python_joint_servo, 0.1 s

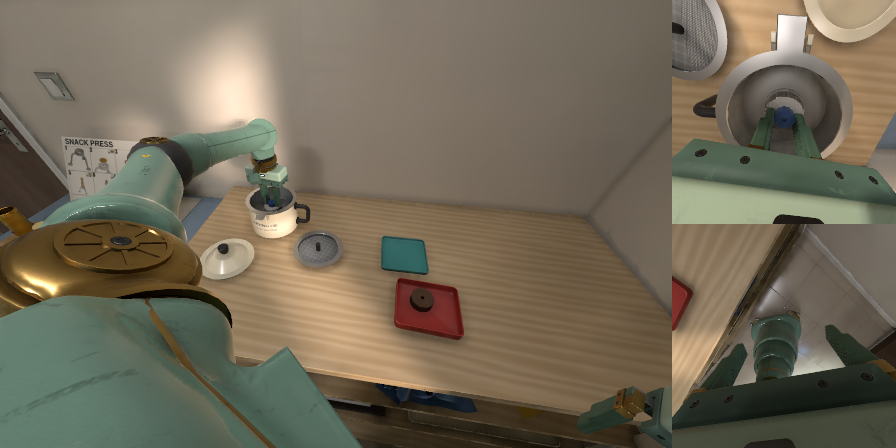R joints 104 41 -103 122 -117 96 -130, 382 -151 190, 0 0 -100, 0 -100 0, 110. L joints 61 75 -67 53 116 -93 -146, 391 677 93, -1 1 -100, -49 87 1, 26. Torso joints 383. Base. Head 48 42. Camera 107 63 577, 50 55 -67, 74 -67 0
right.servo_j([1.812, 0.721, -1.800, 2.127, -2.048, 1.681, -2.261])
right.gripper.move(0.110)
left.servo_j([1.072, 1.308, -1.163, 0.924, 2.029, -1.622, -2.556])
left.gripper.move(0.026)
torso.move(0.383)
base.move(0.000, 0.000, 0.000)
head.move(0.836, 0.731)

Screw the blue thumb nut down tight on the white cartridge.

left.servo_j([1.079, 1.306, -1.174, 0.922, 2.035, -1.623, -2.137])
left.gripper.move(0.041)
head.move(0.834, 0.732)
